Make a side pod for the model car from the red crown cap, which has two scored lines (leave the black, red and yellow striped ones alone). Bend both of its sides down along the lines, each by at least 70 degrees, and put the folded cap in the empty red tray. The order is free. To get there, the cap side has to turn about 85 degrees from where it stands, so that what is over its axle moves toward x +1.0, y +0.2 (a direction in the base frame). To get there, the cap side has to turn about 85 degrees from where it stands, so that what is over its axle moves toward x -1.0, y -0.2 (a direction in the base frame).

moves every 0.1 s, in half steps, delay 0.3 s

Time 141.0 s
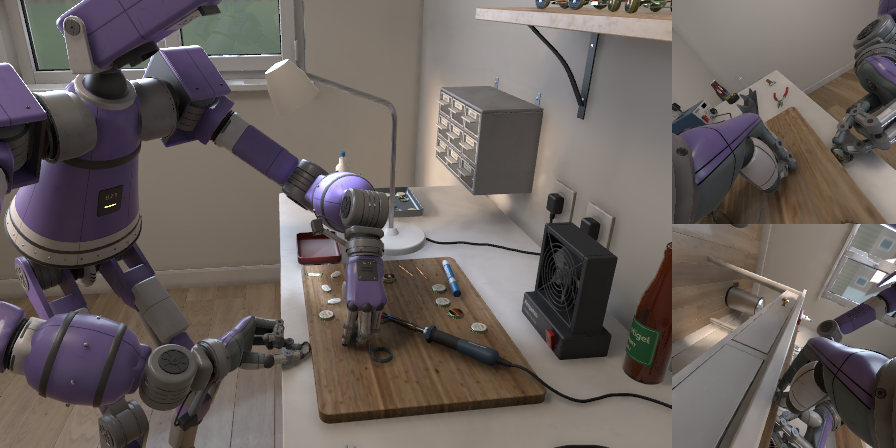C523 R483633433596524517483496598000t516537624i516556624m506544574r490540566e377588396 L507629434490599492489506599000t515451615i526453625m504455622r490458560e485595530

hold
R497498496500492504500
R494494495500484509500
R489498495498474513500
R490504497496466513500
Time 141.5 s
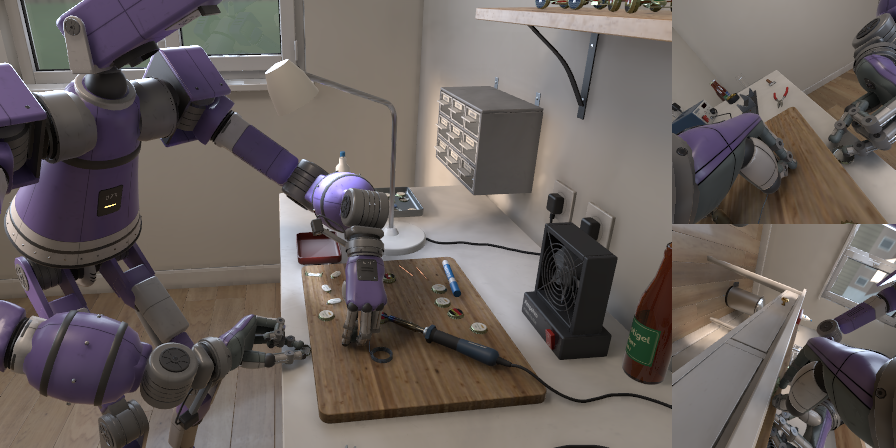C523 R483633433595525519481496598004t515533625i516560625m506544574r490540566e378587395 L507629434490599492489506599000t515451615i526453625m504455622r490458560e485595530

R495508496496464513500
R501510494496468513500
R505510494498480508500
R508508497
R508506502
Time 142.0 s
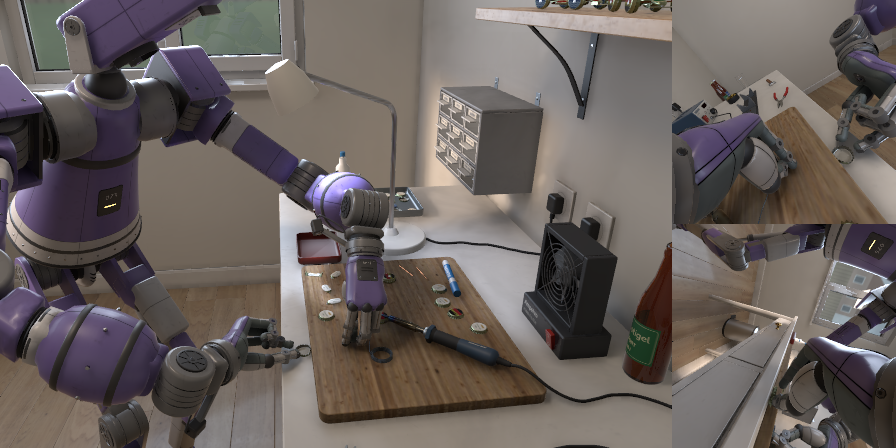C523 R480633433582537545454495589004t515533625i516560625m506544574r490540566e389582396 L507629434490599492489506599000t515451615i526453625m504455622r490458560e485595530

R508504502
R510504503e508494502
R510506503
R510504503i500501500
R510504503499502502500
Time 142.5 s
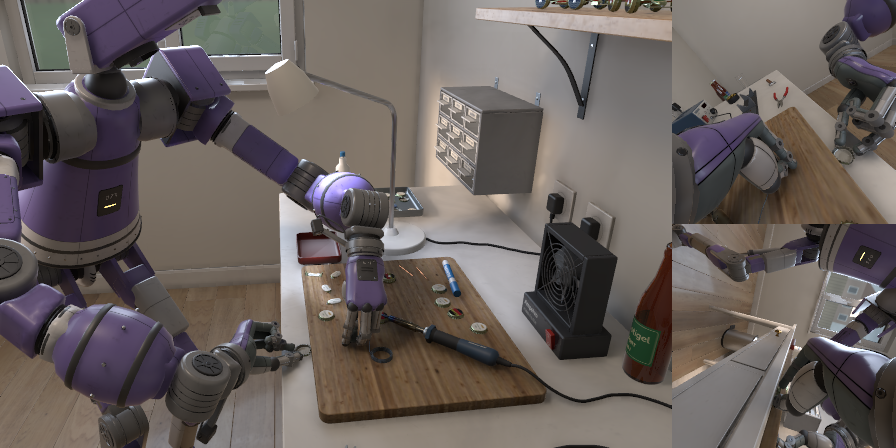C523 R481634433581537546452495588004t515533625i516560625m506544574r490540566e392581397 L507629434490599492489506599000t515451615i526453625m504455622r490458560e485595530

R509504504499510502500
R506504505500518500500i500499500 Lt495509504
R505504507500522500500t502500500i500498500
R505504509500522500500
R505504509500524500500i500497500
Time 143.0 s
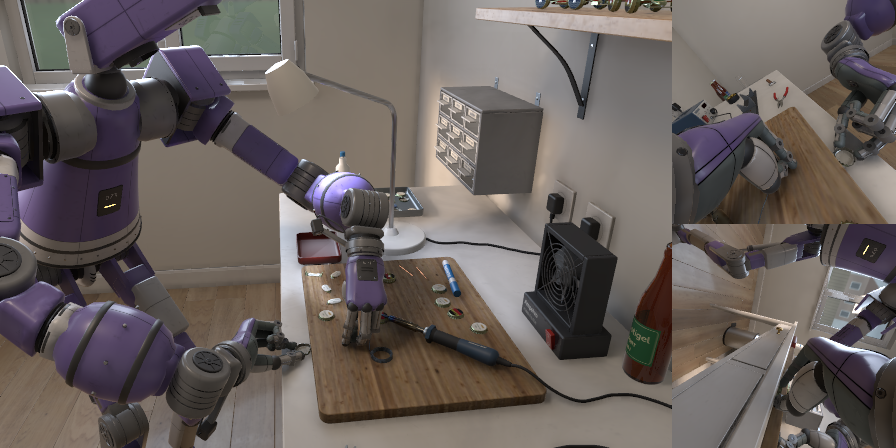C523 R482634434583537541458495591005t514533625i515562626m506544574r490540566e390581396 L507629434490599492489506599000t515451615i526453625m504455622r490458560e485595530

R505504507500524500500t502501499
R506504505500522500500i500497499
R508504506500522500500t503502499i500497499
hold
R507502499500506500500i500497499
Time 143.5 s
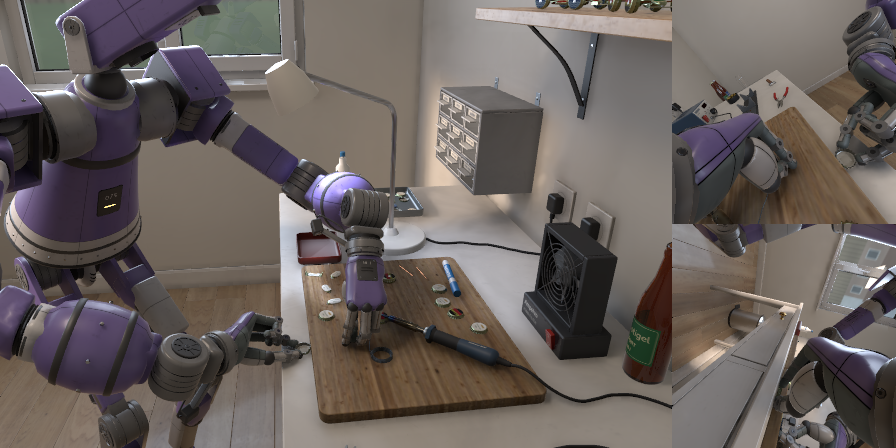C523 R481635436590538522479495598006t514531624i515561626m506544574r490540566e381582393 L507629434490599492489506599000t515450615i526453625m504455622r490458560e485595530

R502502496501502498500t502508498i501492498m500500499r500500499
R498502495502502496500t501507498i501493498m500500497r500500498
R494502495502502492500r500500497
R491504496503502488500m500500497r500501498
R494504499505506485500t500502500i500498500
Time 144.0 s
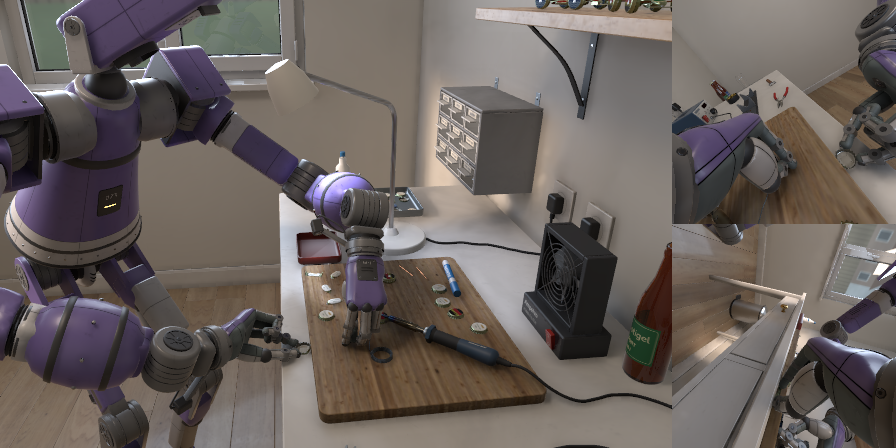C523 R481634436592536518483495598001t515534623i516557624m506544573r490540565e378583393 L507629434490599492489506599000t515450615i526453625m504455622r490458560e485595530

R496506500506512483500t500503499i500498499
R498504499505510489500t501504499i501496499r500500499
Rt501505499i501495498
Rt501505499i501495498m500500499
Rt501506498i501494498r500500499
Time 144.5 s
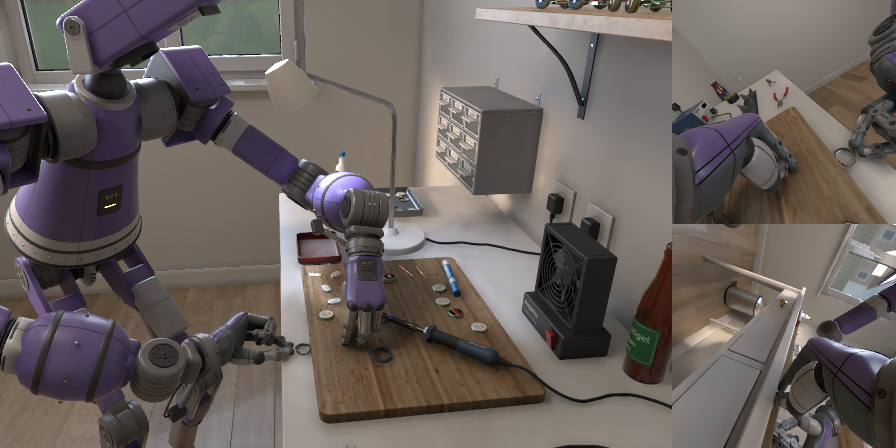C523 R479634436596524513488493599000t516540622i517552623m506544570r490541562e371590396 L507629434490599493489506599000t515450615i526453625m504455622r490458560e485595530

Rt499498502i499504502m500500504r500499504
Rt501508498i501494498m500499504r500499503
Rt499496502i499505502m500500504r500500504
Rt500503499i500497499r500500501
Rt499497502i499503502r500500501
R507502495499490502500t501508498i501493498m500500499r500500499
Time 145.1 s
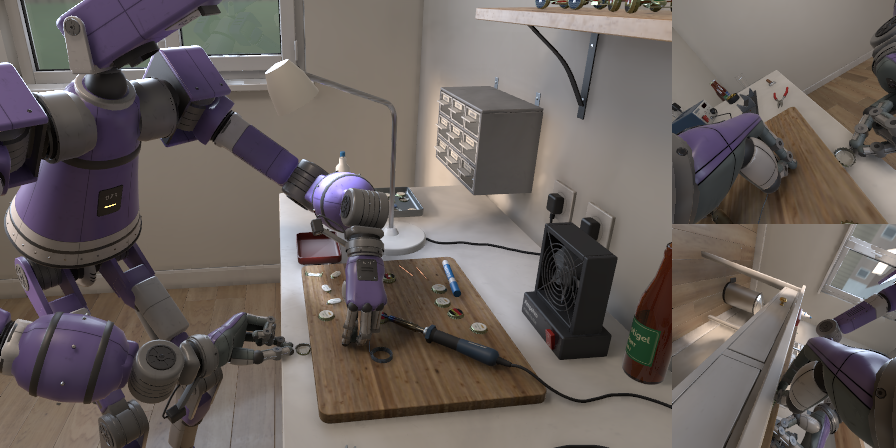C523 R479634436596524513488493599000t515539623i517554624m506544574r490540566e371590396 L507629434490599493489506599000t515451615i526453625m504455622r490458560e485595530

R511502490500480504500t502518492i503483492m500500497r500500497
R513504491500484504500t500498501i500502501m500500501r500500501
R512506497i499504501
R512512499t499495501m500500502r500500502
R515508501t500498500
R519508502i498502500
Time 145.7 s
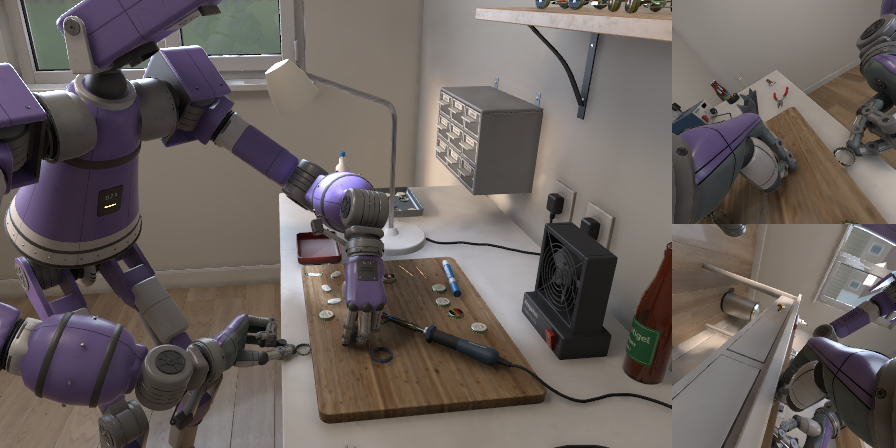C523 R480634435594526522479493597000t515541624i519553625m506544573r490540565e376588395 L507629434490599492489506599000t515451615i526453625m504455622r490458560e485595530

R521508501t501498501i498502501 L494544508
R525508503i499501500
R526506506t502505499i501493498m500500499r500500499
R526506506m500500497r500500497 L493544510
Rt502506498
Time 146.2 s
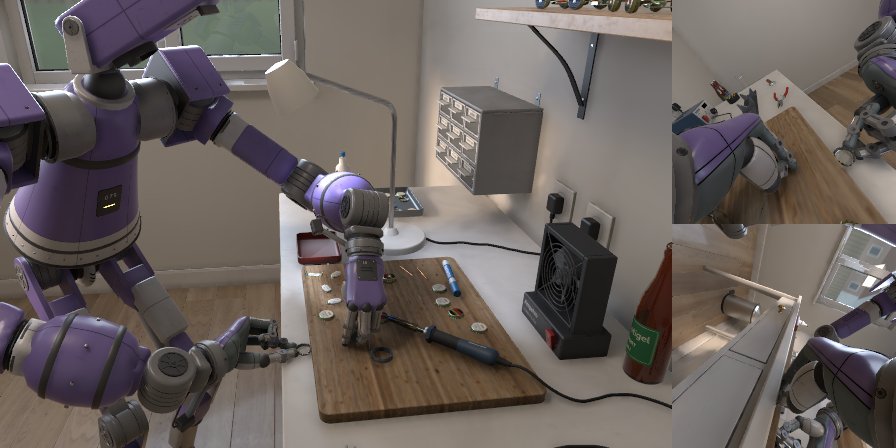C523 R480635435594526522479493597000t514539624i516558626m506544574r490540566e377589396 L507629434490599493489506599000t515451615i526453625m504455622r490458560e485595530

Rm500500497r500500497
Rm500500497r500501497
R526506506m500500497
R528506507 L492546507
R532506507
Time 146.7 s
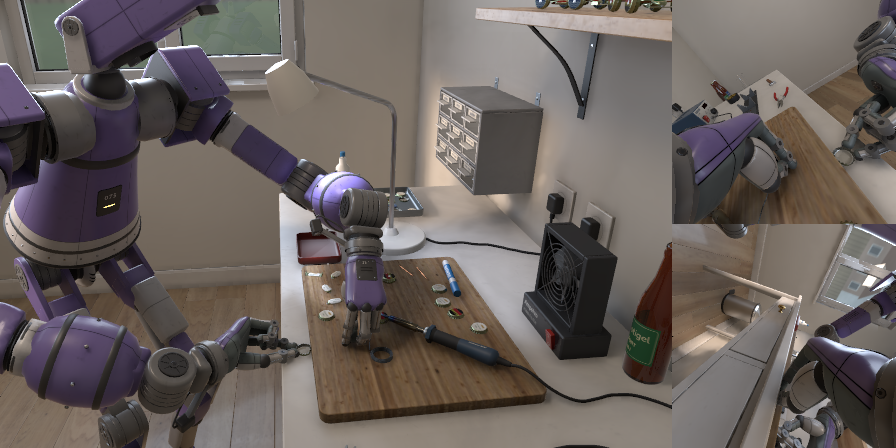C523 R481635435594526522479493597000t513539623i516558626m507544570r490540562e377589396 L507629435491599493488506599000t515450615i526453625m504454622r490458560e485595530

R534506507 L491546509
R534508507 L491548509
hold
R533506505497502505500
R533504505494502513500 Lt495509503
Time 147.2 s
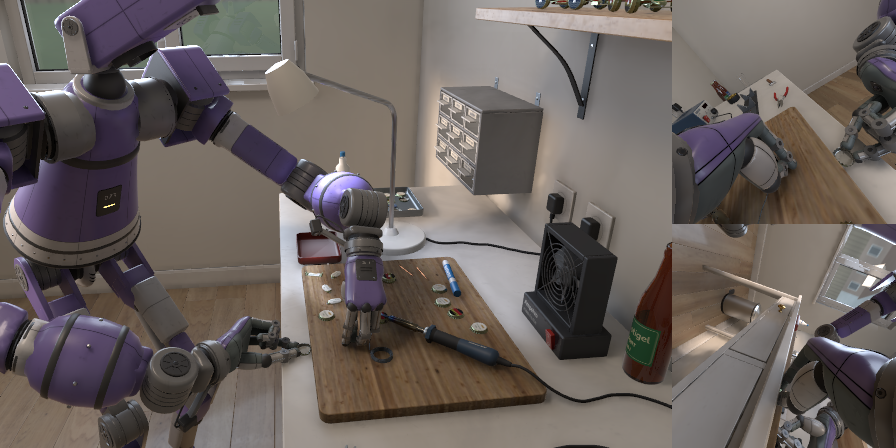C523 R481635435594526523478493597000t513538623i516559626m507544569r490541561e378589396 L506629434490599493489506599000t515451615i525453624m504454622r490458560e485595530

R535502506494502517500
R533504505496500513500
R531506504497500505500
hold
hold
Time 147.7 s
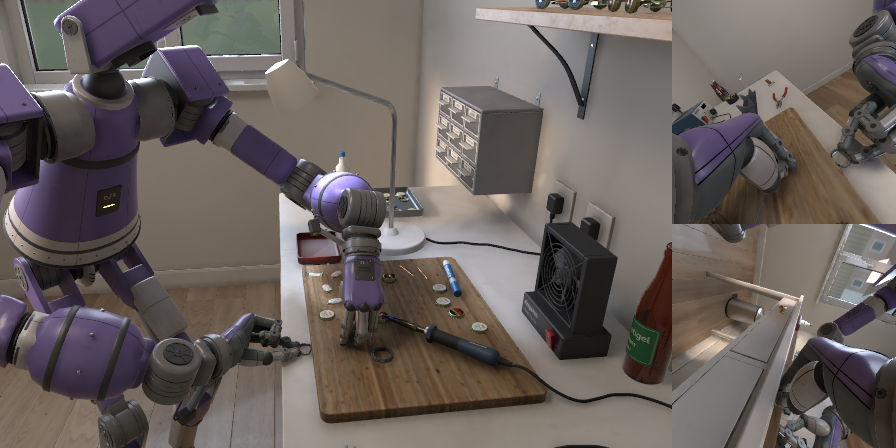C523 R482634436591535521479494598000t514538624i516559626m507544569r490541561e380584394 L506629435490599493489506599000t515451615i525454624m504454622r490458560e485595530

hold
hold
hold
hold
hold
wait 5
